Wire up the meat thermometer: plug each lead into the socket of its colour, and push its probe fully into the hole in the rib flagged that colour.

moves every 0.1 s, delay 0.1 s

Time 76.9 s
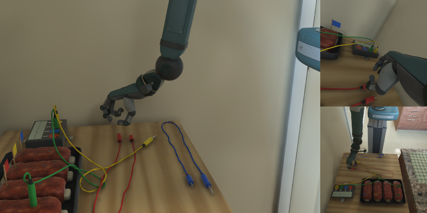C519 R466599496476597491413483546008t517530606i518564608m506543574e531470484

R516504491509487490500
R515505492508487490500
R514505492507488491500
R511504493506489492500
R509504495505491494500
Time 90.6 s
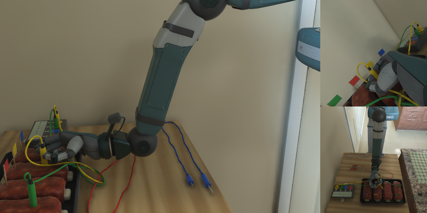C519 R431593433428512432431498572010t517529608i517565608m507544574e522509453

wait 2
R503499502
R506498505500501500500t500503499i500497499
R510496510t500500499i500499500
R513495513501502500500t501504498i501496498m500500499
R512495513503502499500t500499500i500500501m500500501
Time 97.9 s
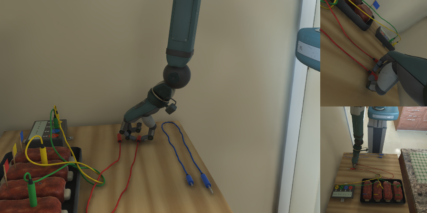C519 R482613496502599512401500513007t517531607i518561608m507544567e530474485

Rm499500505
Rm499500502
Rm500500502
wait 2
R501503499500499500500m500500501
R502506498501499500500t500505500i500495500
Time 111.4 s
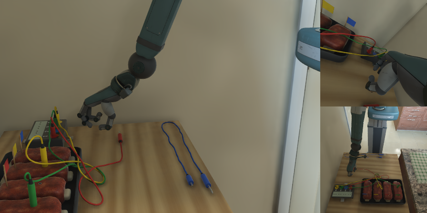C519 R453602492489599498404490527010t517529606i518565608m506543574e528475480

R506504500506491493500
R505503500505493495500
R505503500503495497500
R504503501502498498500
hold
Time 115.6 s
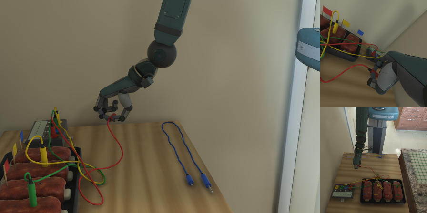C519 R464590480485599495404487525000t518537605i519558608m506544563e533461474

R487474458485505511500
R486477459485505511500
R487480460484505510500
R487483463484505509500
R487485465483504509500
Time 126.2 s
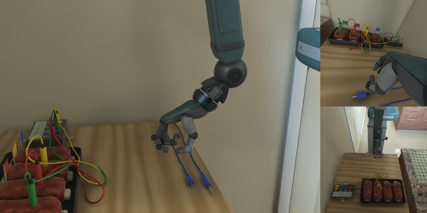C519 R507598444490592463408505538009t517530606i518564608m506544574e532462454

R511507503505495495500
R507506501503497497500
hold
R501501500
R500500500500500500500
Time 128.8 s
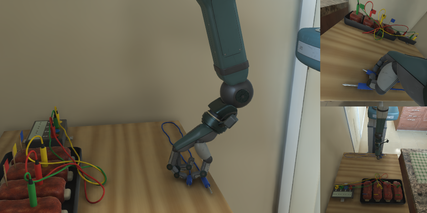C519 R515613439503595470403510524001t518535605i518559607m506543570e528474449

R498501500494507502500m500500497
R495501499492510504500t501506497m500500497
R492501499490512507500
R490501498488512509500t501507497i501494497m500500497
R489501497488511509500
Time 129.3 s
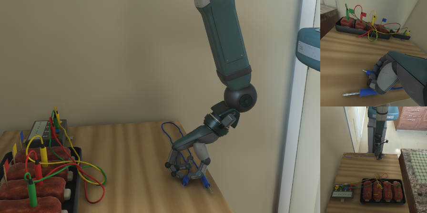C519 R513612439490590459408507538001t518535606i518559607m506543566e526477449

R490502497487511510500
R491502498487510511500m500501499
R493502499487509511500
R495503499486509511500
R497503500487508509500
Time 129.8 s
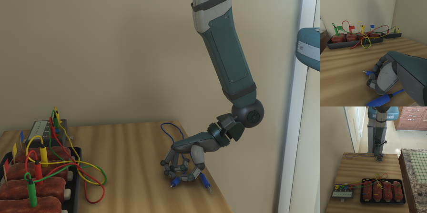C519 R507612437465575444415500553001t518535606i518559607m506544563e524490449

R499503500489506508500
R500502500491505507500
R501502500493504505500
R500501501496502503500
hold
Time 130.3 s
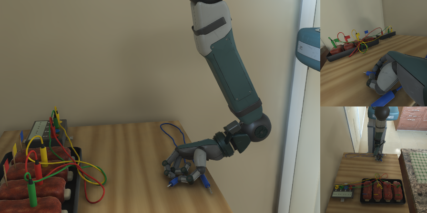C519 R507612437451560436421500561001t519535606i518559607m506544563e523502449

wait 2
R500501500t500506497i501495498m500501499
Rt499505498i500496499
Rt499504498i500497499
R500502500m500500501
Rt500503499
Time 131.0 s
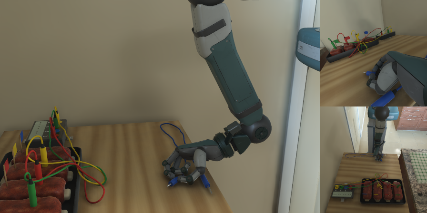C519 R506612437450559436421500561002t518535606i518559608m506545562e523503449

Rm500499502
Rm500499502
Ri500498499m500499503
Ri500497498
Rt500505498i501495497
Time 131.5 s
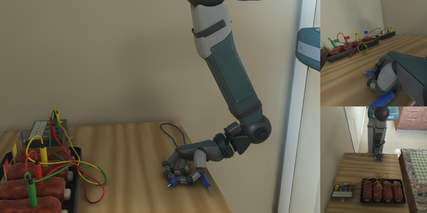C519 R506613437450559436421500561001t518536606i518559608m506544565e523503449

Rt500507497i501493496m500501499
Rm500501498
hold
Rt501507497m500500498
hold
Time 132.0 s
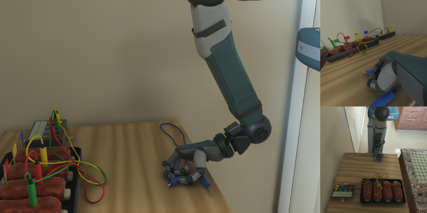C519 R506613437450559436421500561001t518536606i518559608m506545564e523503449

R500499500t501509495i502491495
R498492501t502516491i503485491m500500501
R494482503500501500500t503521486i505480486m500500501
R485473509504501500500t503522486i504479486
R476468516510500501500i504479485m500500499
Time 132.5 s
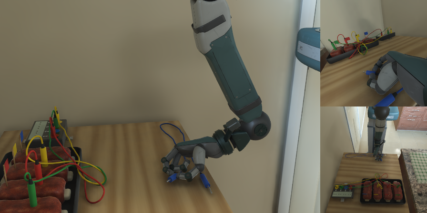C519 R505609437450559437421500562001t518536606i519559608m506545564e523499449

R468468521514499501500t503522485
R463470524515499501500
R460473525516498500500
R459476526517498500500
R457478528517497500500
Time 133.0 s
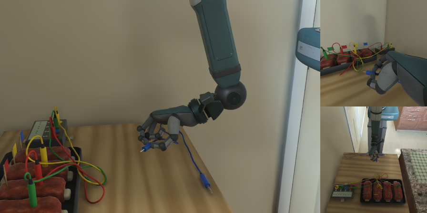C519 R489594449451572452420485559000t518536606i518559608m506545563e526475459

R457480528517497499500
R458482528518496498500
R459484527518495498500
R461485526518494498500
R462487524517493498500
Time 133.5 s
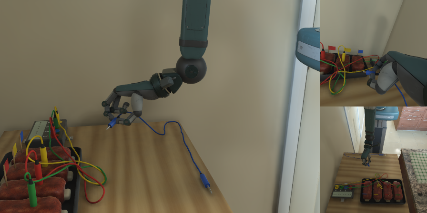C519 R467585464456586473416471545000t518536606i518559608m506545563e532463467

R465489523517493498500
R467491521517493498500
R469492520517492497500
R471493518517492497500
R474494517516491497500
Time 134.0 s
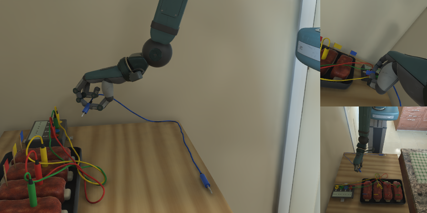C519 R449579477463593496409465523000t518536606i518559608m506545563e533461471

R475495516516491497500
R477496515516491497500
R479496513516491497500
R481497511515490497500
R482498510515490497500
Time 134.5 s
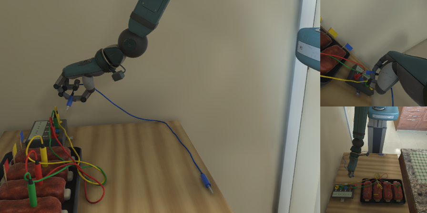C519 R437577486468593518405468497000t518536606i518559608m506545563e531465474

R483499510515490498500
R485500509515490497500
R486500508515490497500
R488501507515489497500
R489502505515489497500
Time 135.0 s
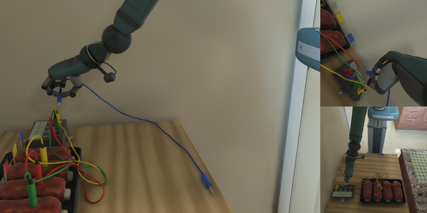C519 R428576492469588537406479472000t518536606i518559608m506545563e529469475

R490503505515489497500
R492504504515489497500
R493506504514490498500
R493515503511492498500
R493524503507495498500
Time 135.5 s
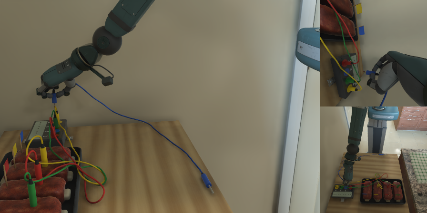C519 R423578495465577553413495450000t518536606i518559608m506545563e527475475

R495530502
R498529501501499500500
R500523500
R501516500
R501508500
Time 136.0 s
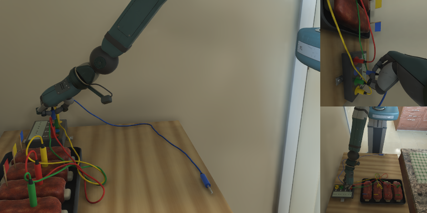C519 R421591497464574556416500446000t518536606i518559608m506545563e524487475

R500502500
hold
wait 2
R499502501499501500500
R499504502498502500500
R499505502
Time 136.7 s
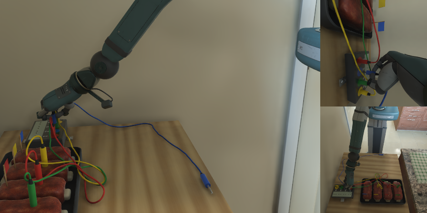C519 R421594497464575556416500446000t518536606i518559608m506545563e524489476

R499505501499501499500
R500505501
R500505500500500500500
R500505500
R500505500
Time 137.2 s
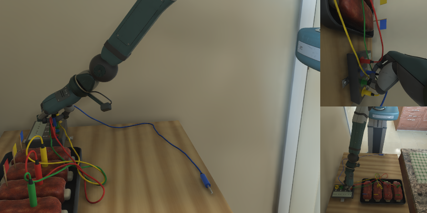C519 R421597497466576555415499448000t518536606i518559608m506545563e523492476

R500504500
hold
hold
hold
R500502500t503525482i505477482
R500503500i505476482
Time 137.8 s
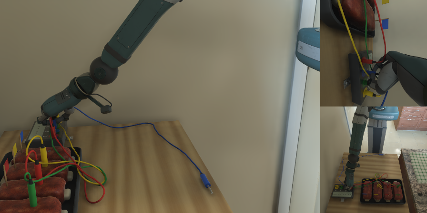C519 R421598497465576555415499448000t518536606i518559608m506545563e523493476

R500503500
R500504500
R501506500
R501508500
R501510501
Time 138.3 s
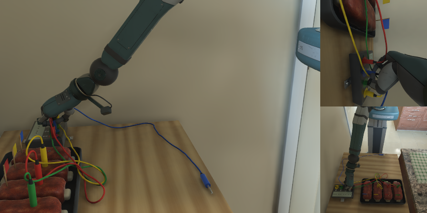C519 R421599497465576556415499448000t518536607i519559608m506545563e523494476

R501512501
R501514501
R501513501
R501515500
R501516501
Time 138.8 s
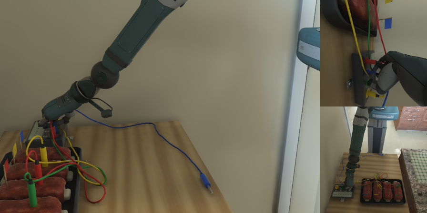C519 R421601498465575556415498448000t516536606i518559608m506545563e523496476

R501516501
hold
hold
hold
hold
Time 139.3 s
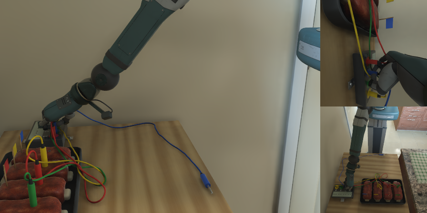C519 R421602498464575556415498448000t514537605i518559608m506545563e523497476

R501507500
R501502500
R500499500
R500497500
hold
Rt507526482i506475480
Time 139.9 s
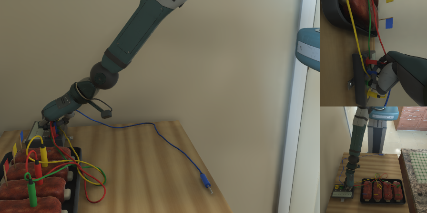C519 R421601498465576555415499448000t515537606i519559609m506545563e523496476

hold
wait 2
Ri506475480
Rt504518488i504482487m500500503
Rt503505496i502494495m500500506
Rt502495500i500503498m500501508
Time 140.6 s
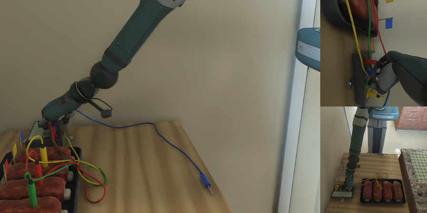C519 R421601498465576556415499448000t516537607i518559609m506544563e523496476

Rt502494500i499504498m500500506
Rt501494501i498505499m500500507
Ri499504500m500499506
Rt500499500i500502500m500499506
R500501501
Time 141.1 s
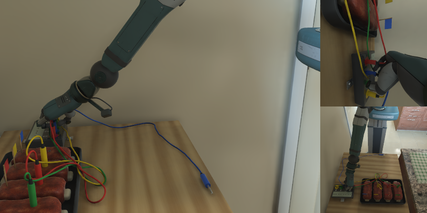C519 R421601497465576556415499448008t518531607i518563607m507544573e523496476

Ri500499501
Rm499501503
Ri500499500
hold
R499501501i500501500m500502502
R500499499i500501500
R501495497
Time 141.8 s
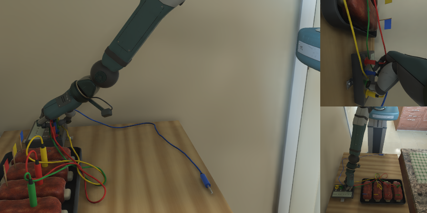C519 R421600497465575556415499448007t518531606i518563608m506543575e523495476

R502489495t500499500
R504482493500499500500m500500499
R506475492
R507470492498500500500m500499498
R511468491493505499500
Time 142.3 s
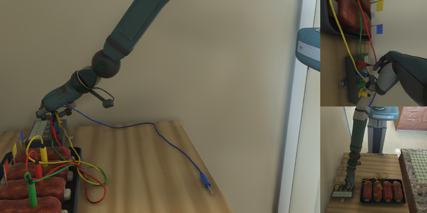C519 R423591494464576555415499447009t518530606i518564608m506544576e524487475

R516468490488508499500
R522472489485510499500
R526477487485511499500
R529482486485511499500
R533486485485511499500
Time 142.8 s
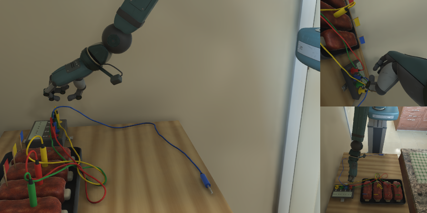C519 R433577487472587541408488462009t518530606i518564608m506543575e530468472

R536490484485511499500
R539494484485511499500
R541497483485511498500
R543500482485511498500
R545503482485511498500
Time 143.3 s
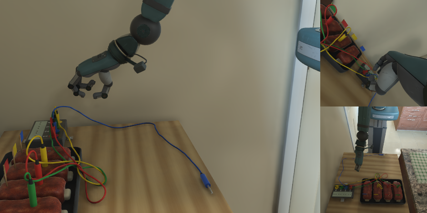C519 R454573477479596520403482486009t518530606i518564608m506543575e537453470

R547506482485511498500
R548508481485511498500
R548511482486510498500
R548513483486510498500
R548515483486510498500
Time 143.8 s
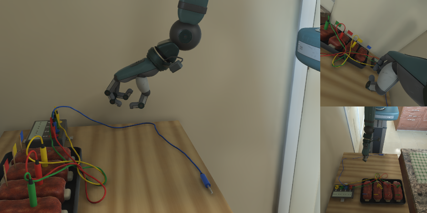C519 R479578466483598498402483510009t518530606i518564608m506543575e542447466

R548518483487510498500
R547521483487509497500
R545523484487509497500
R544525485487509497500
R542527487488509498500
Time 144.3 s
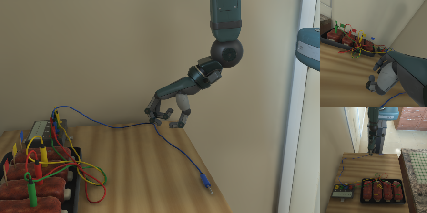C519 R503588456483596477405491531009t518530606i518564608m506543575e539451463

R537527488489508498500
R530525490491506498500
R524521492494504498500
R517516494497501499500
R510511496
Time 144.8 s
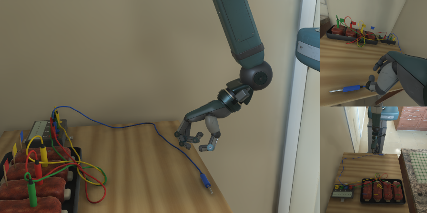C519 R520600450483592464409500542009t518530606i518564608m506543575e529468459

R504506498500499500500
hold
hold
R501501498500499500500
R503506491500497500500
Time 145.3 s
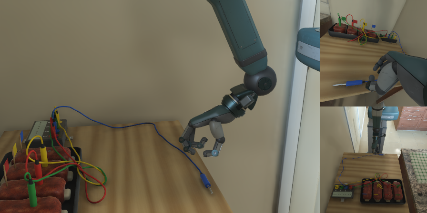C519 R522602449483592464409500541009t518530606i518564608m506543575e527473457

R505512483500494500500
R506518480500493500500
R505521481500493499500
R503518487
R501513493500498500500
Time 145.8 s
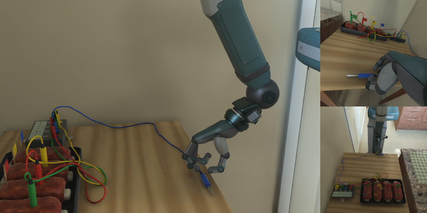C519 R524610441488592462405500532009t518530606i518564608m506543575e525481450

R500507497
hold
hold
Rt500504500i500496500
Rt500502499i500498499m500500499
Rt500503500i500497500
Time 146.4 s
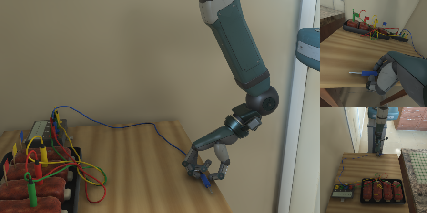C519 R524613439488592462405500531008t518531606i518563608m506543575e525485448

Rt500501499i500498499
Rt500501501i500498501
Rt500500499i500498499
Rt501503498i501496498m500500498
Rt500506497i501493496m500500497
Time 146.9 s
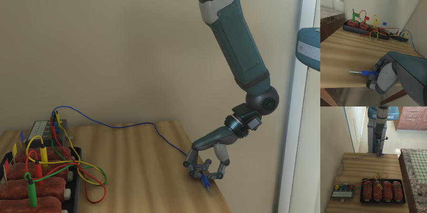C519 R524613439488592462405500531004t518533606i518561608m506543574e525485448

Rm500500497
Rt500506498i501494498m500500497
Rm500500497
R500500501497503501500m500500497
R500501501494506502500t500507497i501494497m500500497
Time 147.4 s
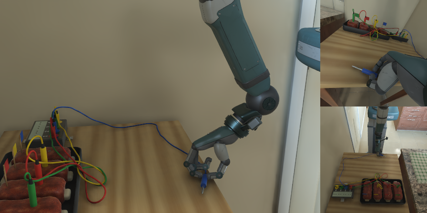C519 R524613439488592462405500531001t518535606i518559607m506543569e525485448

R501501501491509503500
R501501501488510505500i501493497m500500497
R501502501487511506500
R501502501486511507500
R501502501486510507500t501507497m500501498
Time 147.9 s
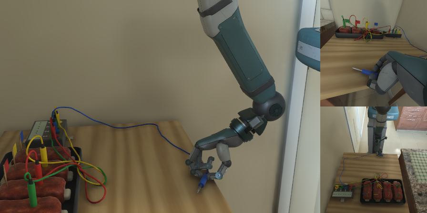C519 R524613439474583450411500545001t517535606i518558607m506543565e523493448

R501502501486509508500
R501502500487508508500
R501502500489506507500
R501502500491504506500
R500502500493503505500
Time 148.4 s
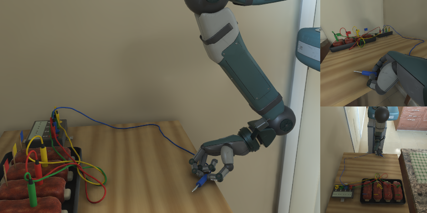C519 R524613439456565438419500558002t518535606i518558608m506544563e523507448

R500501500
hold
hold
R497491501500501500500t501513493i502488493m500500501
R493481502t502520488i504482488
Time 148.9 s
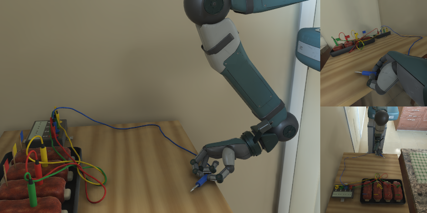C519 R524613439451559436420500561001t518535606i518558608m506544563e523512448

R484472504505500501500t503522486i505480486
R475465505510498501500t503522485i505479485m500501499
R466463506513497501500
R460465507514496501500t503523485
R455468507516495501500
